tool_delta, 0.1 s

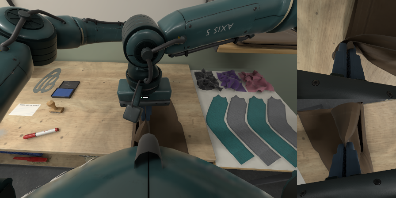R -8 293 190, 0 100 -1, -100 0 -4, 3. L -47 374 560, 10 93 35, -1 36 -93, 3. Base. Head 0 49. Camera 1184, 0 76 65, 100 0 0

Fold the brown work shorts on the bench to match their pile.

R499524491498500501497 L483497493497497500497 B500500500
